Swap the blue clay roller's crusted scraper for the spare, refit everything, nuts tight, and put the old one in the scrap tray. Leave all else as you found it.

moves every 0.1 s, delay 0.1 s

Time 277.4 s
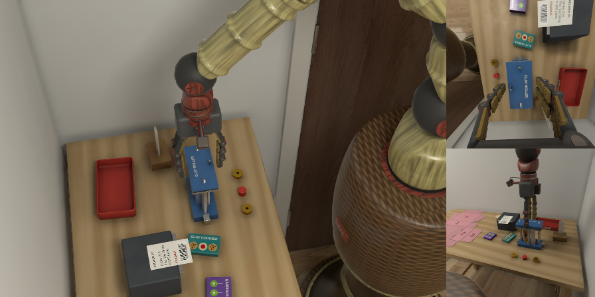C551 R491802481500600500402500481073e564658479

hold
R500498500
hold
hold
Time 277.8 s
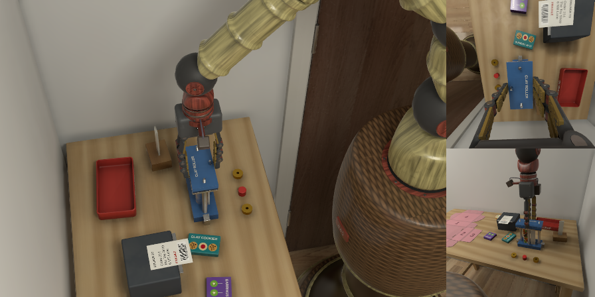C551 R491802481501600500402500480057e564659479

hold
R501489500
R501480500
R501471500
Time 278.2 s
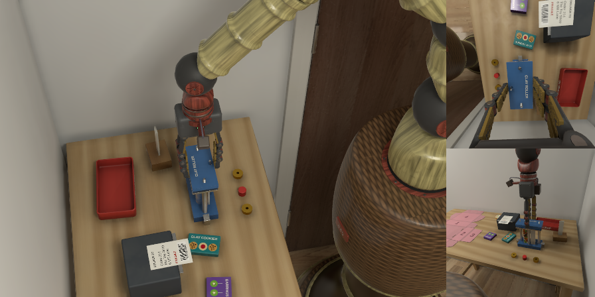C551 R491800481500600500402500480057e566657479

R502469502
R505476511
R509489521
R514502534
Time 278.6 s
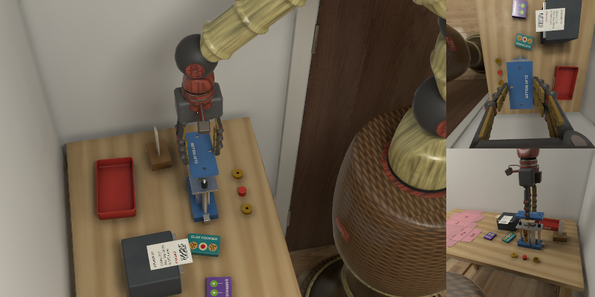C551 R492790484500600500402500480057e572653480

R516510543
R518515547
R518520545
R517527540
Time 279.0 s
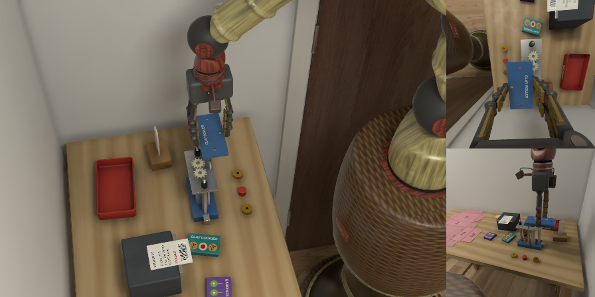C551 R498795501500600499402500480057e572655488

R514535535
R512542528
R509546522
R509547517
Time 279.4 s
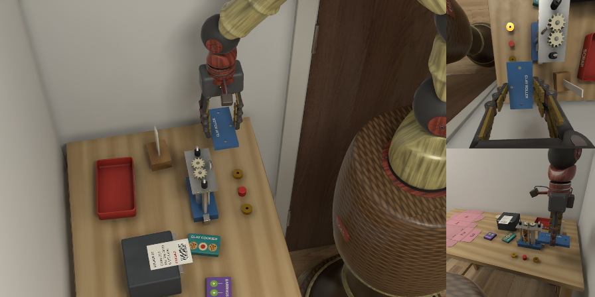C551 R503811515501600499402501480057e564662496

R508545515
R506538511
R505529508
R503518503
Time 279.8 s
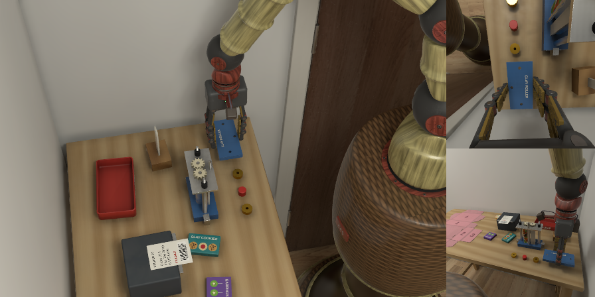C551 R506829522501600499402501480057e555671502

R501510500501500501516
R501504499
R501500499500500500500
hold
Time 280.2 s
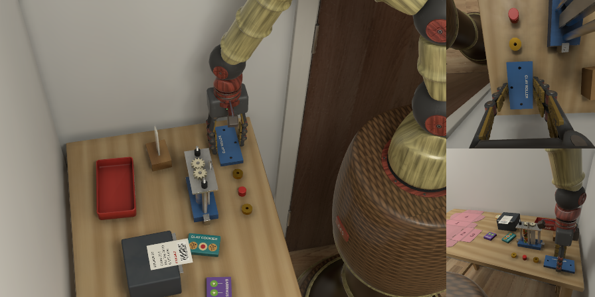C551 R506833522500600500402500480057e554673503

R501499500
hold
hold
hold
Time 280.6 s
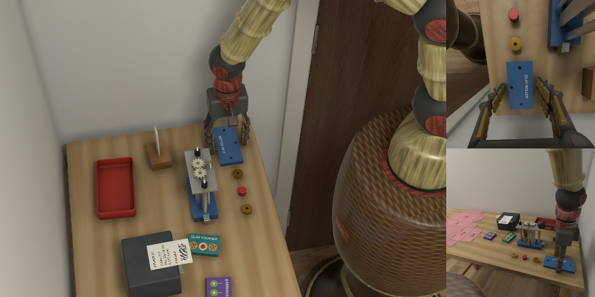C551 R506834522501600500402501480073e553674503

hold
hold
R500486497
R499473494
R495461486
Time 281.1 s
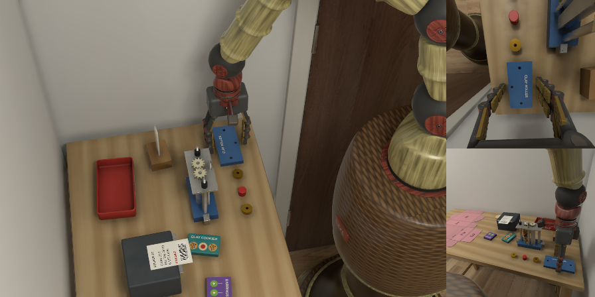C551 R505829521500600500402500480073e556670501

R494456478
R492453474
R491453474
R491454474
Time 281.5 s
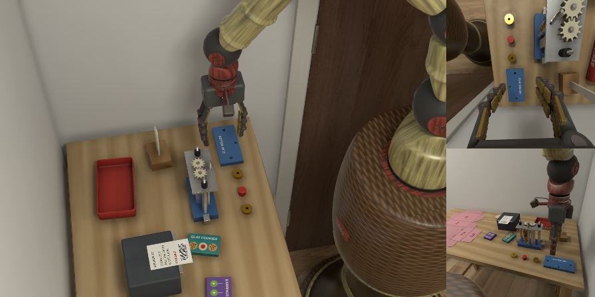C551 R502810511500600500402500480073e566660492

R491455473
R490461471500501500500
R489470468
R487487462
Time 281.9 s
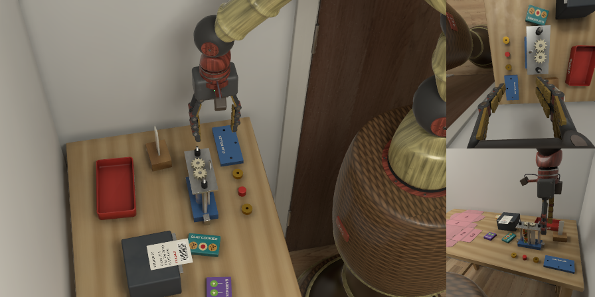C551 R498795500500600501402500481073e573654485

R485500457
R486508459
R488510466
R494515479
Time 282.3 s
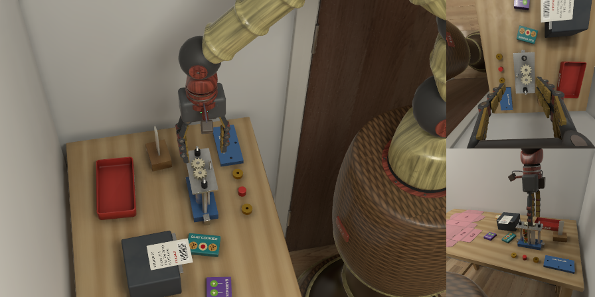C551 R492797483501600501402501481073e568656480

R499521492
R501520499
R501514501499500501473
R501507501
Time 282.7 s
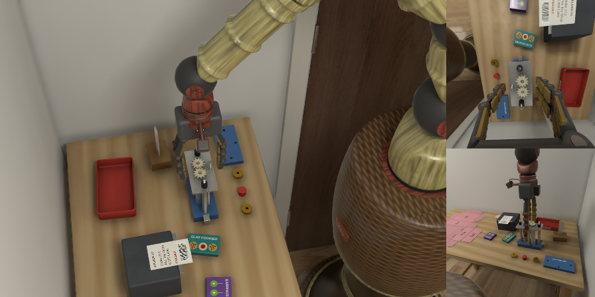C551 R491805481500600500402500481073e563660479

hold
hold
hold
hold
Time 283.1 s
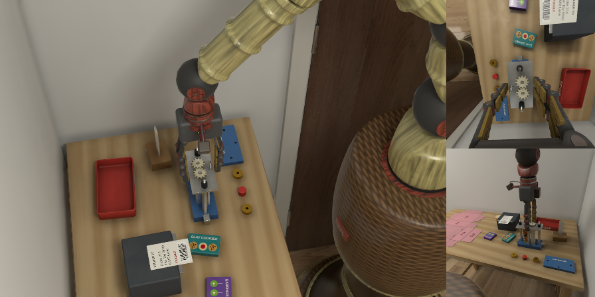C551 R491806481500600500402500481058e563660479

hold
hold
hold
R501490500
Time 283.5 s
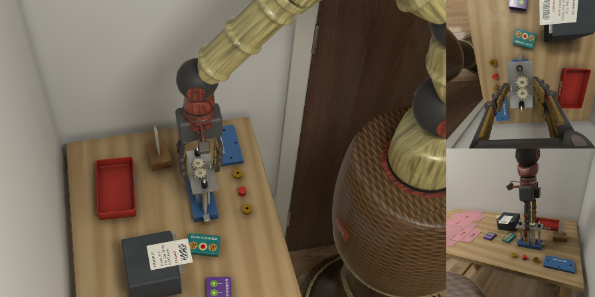C551 R491806481500600500402500481057e563660479

R501481500
R501476500
R501476500
R500475499
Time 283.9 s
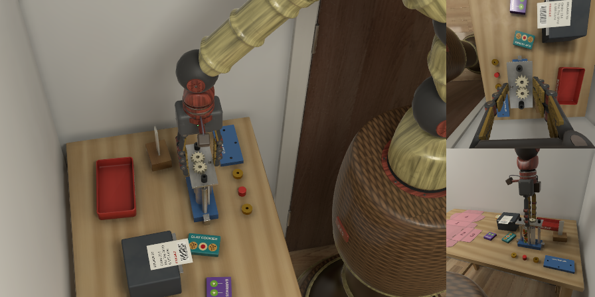C551 R491798481500600500402500481057e567656479

R496475499
R487485497
R477498495
R470509493
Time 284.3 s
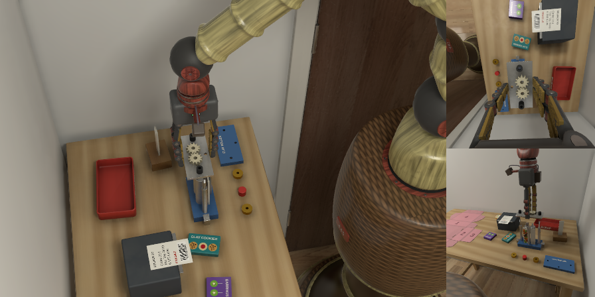C551 R486792480500600500402500481057e566656478

R469514493
R476526495
R484539496
R489548497
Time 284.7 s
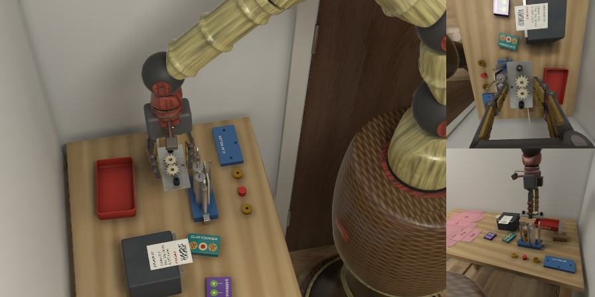C551 R475804477501600500402501481057e553665478

R489549498
R491549498
R491546498
R493538498
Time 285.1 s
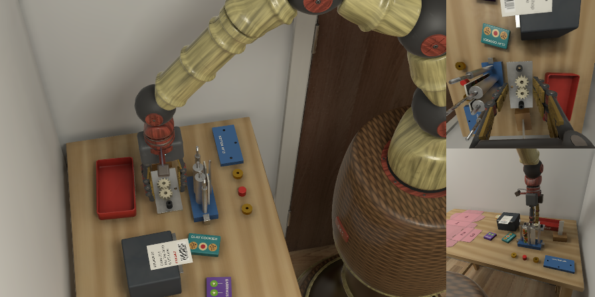C551 R470824476501600500402501481057e540677477

R497529499
R500518499
R501510500500500501515
R501503500
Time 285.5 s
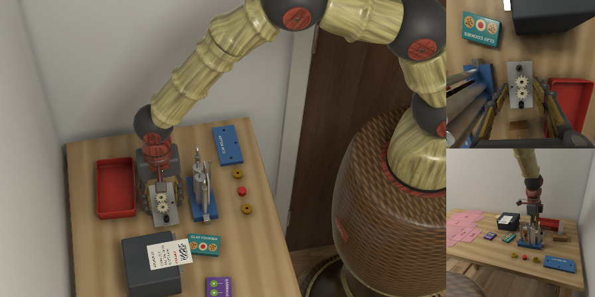C551 R468834476500600500402500481057e535683477

R501500500
hold
hold
hold
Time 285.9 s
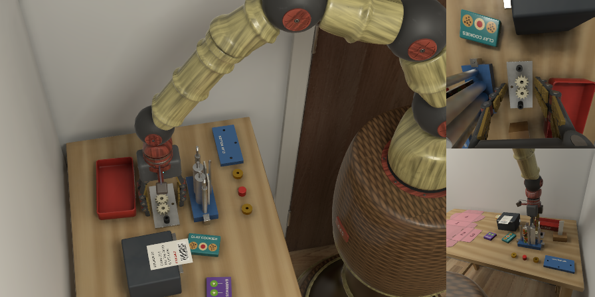C551 R468834476500600500402500481072e535684477

hold
hold
R501486500500500500460
R501473500500500500460
R500458500500500500460
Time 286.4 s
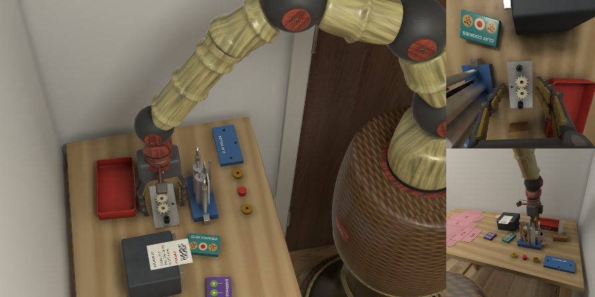C551 R468831476500600500402500481072e537680477

R502451500
R503446499
R507448499500501499460
R517452499500504499460
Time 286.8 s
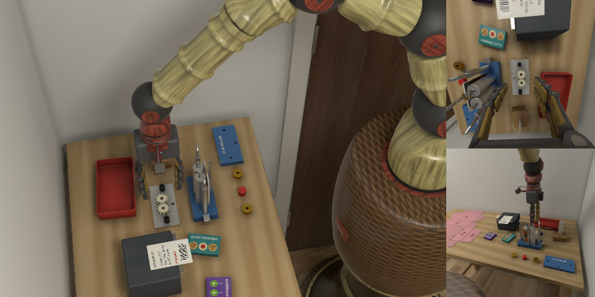C551 R469812476499600500402499481055e547669477

R529458499500506500466
R539468499500508500500
R543479499500510499500
R537493499500509499500
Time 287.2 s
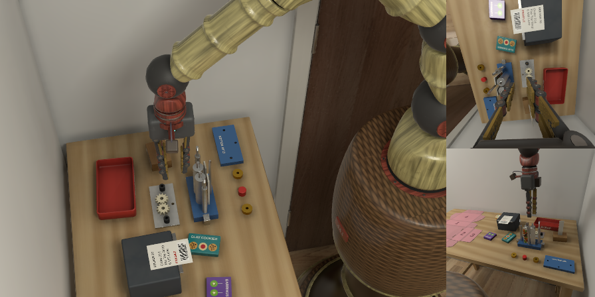C551 R481796476499600500400499490020e564658477

R527504500500506499500
R515516500
R505523500500501499500
R501521500
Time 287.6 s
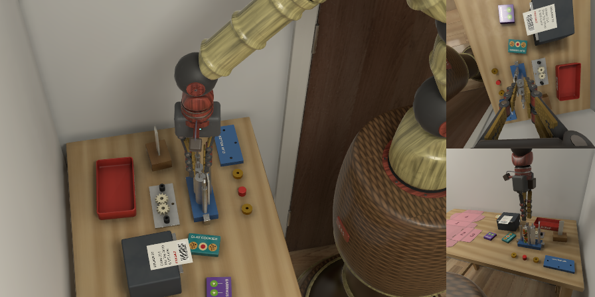C551 R491800476499600500400499498017e565658477

R501514500500500500483
R502505500
hold
hold
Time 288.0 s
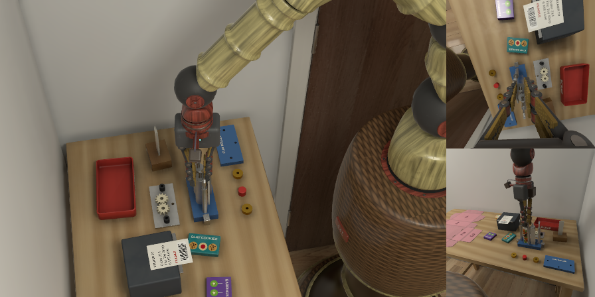C551 R491805476500600500400500498015e563660477

hold
hold
hold
hold
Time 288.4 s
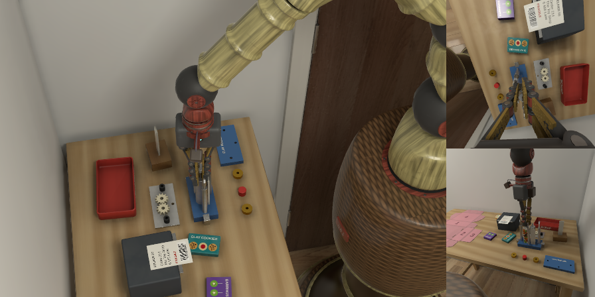C551 R491805476500600500400500498007e563660477

R501490501
R500481500
R494476499
R486478497
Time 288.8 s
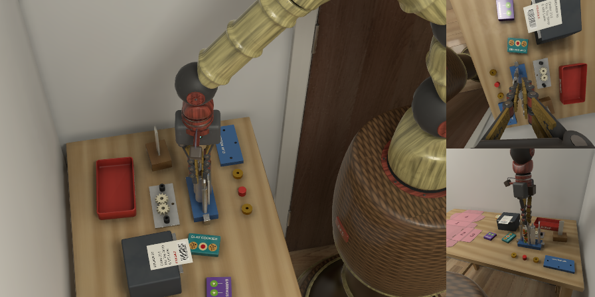C551 R490801476500600500400500498006e566658477

R472486494
R461495492
R459503491
R464505492
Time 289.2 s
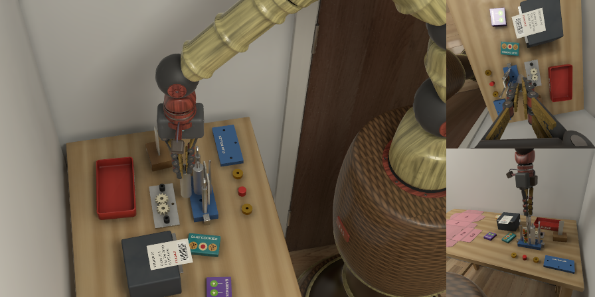C551 R478797473501600500400501498006e556662475

R477504494
R489503497
R497503499
R500504500
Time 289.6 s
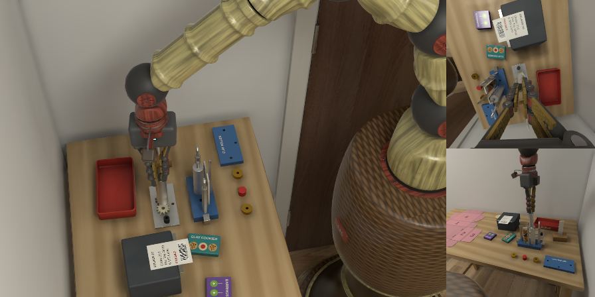C551 R468799471500600500400500498006e551665475

R500505500
R500504500
R501502500
hold
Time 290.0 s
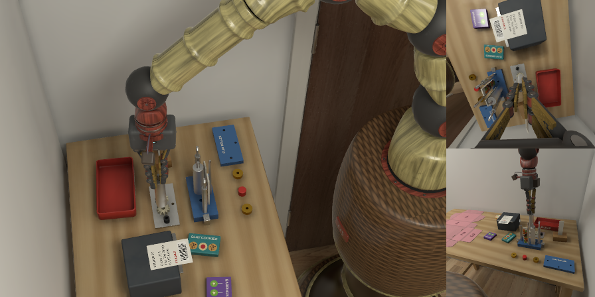C551 R468802471500600500400500498006e550666475

hold
hold
hold
hold
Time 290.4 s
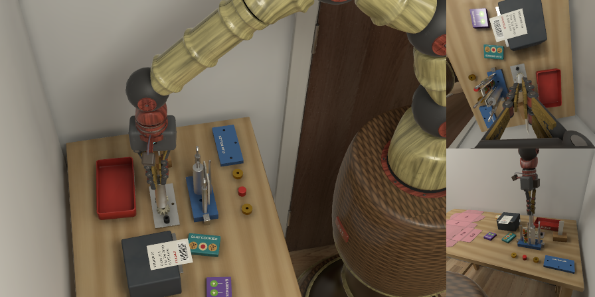C551 R468802471500600500400500498006e550666475

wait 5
R501499500
R501500500
R502501500
R502501500
R501501500
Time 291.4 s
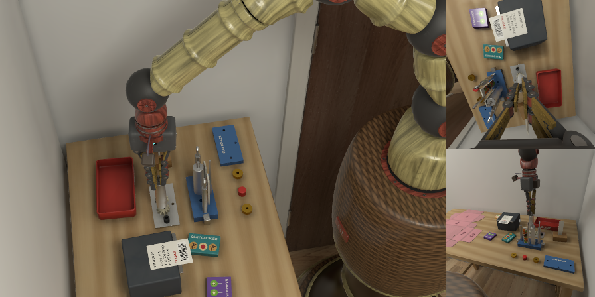C551 R468803471500600500400500498006e549667475

R501502500
R501503500
R501503500
R501502500
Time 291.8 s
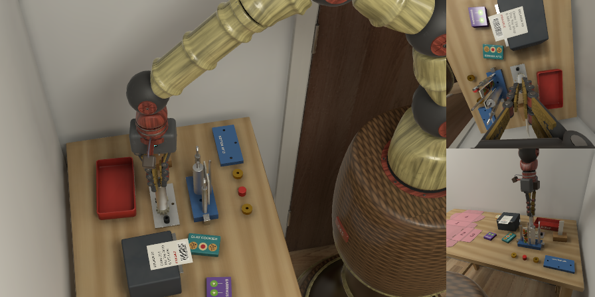C551 R468805471500600500400500498006e548668475

R501503500
R501502500
hold
hold
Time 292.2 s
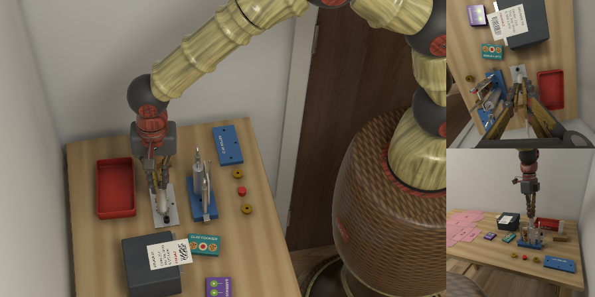C551 R468806471500600500400500498006e548668474

R501499500500500500510
hold
hold
hold
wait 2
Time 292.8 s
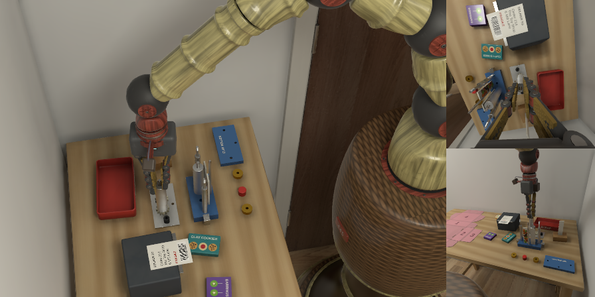C551 R468807471500600500400500498017e547669474

hold
hold
R503486500
R505475500500496500500
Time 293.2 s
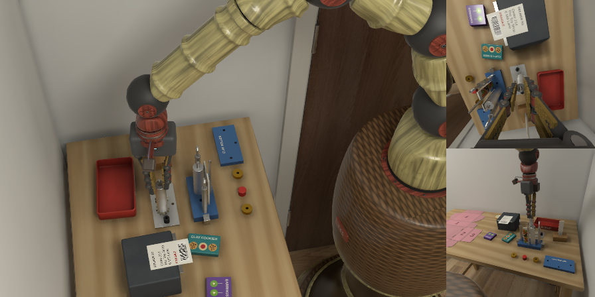C551 R468805471500600500400500498017e548668475

R507475501500480500500
R511486501500463500500
R512493502500453500500
R514495502500450500500
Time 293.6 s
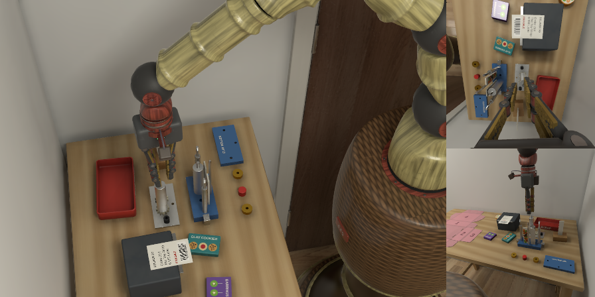C551 R472798471500600500411500455017e554663475

R515494502500448500500
R517494502500448500500
R516494502500448500500
R515495502500448499500
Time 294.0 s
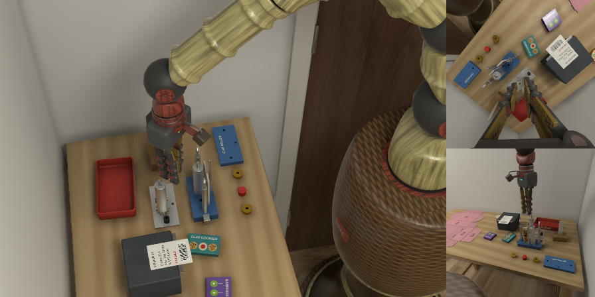C551 R478797472499600500466500406017e559660475

R513494502500448500500
R514495502500448500500
R515495502500448500500
R517496503500448499500
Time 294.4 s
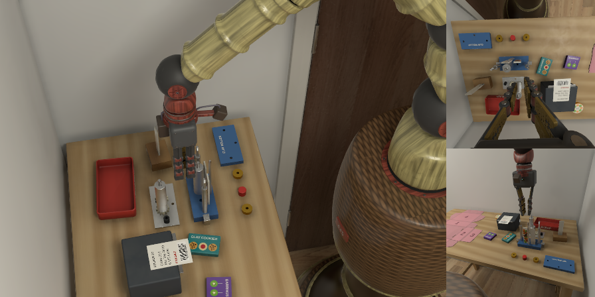C551 R484795473499600500539500408017e564658476

R517496503500448500500
R517496502500448500500
R517496502500448500500
R516497502500449499500
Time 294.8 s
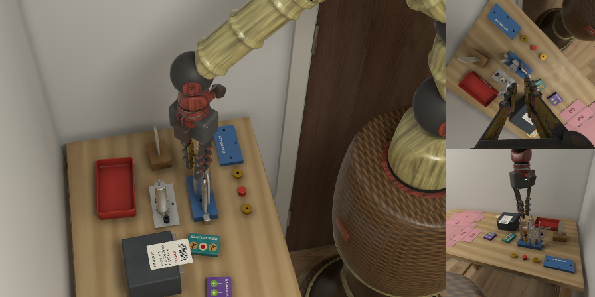C551 R491794474500600500591500459017e569655476

R512498502500452500500
R510500502500458500500
R508503501500472500500
R507505501500487500500
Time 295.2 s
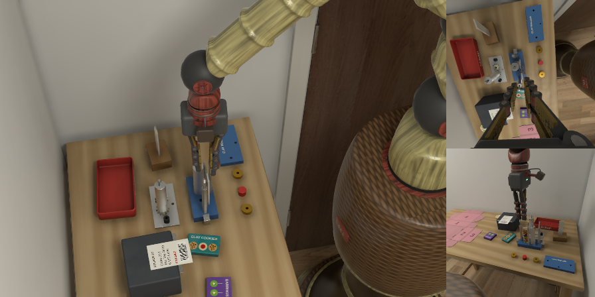C551 R495795475500600500599500516017e572654477

R504503500500496500500
R502500500
hold
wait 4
R501509501
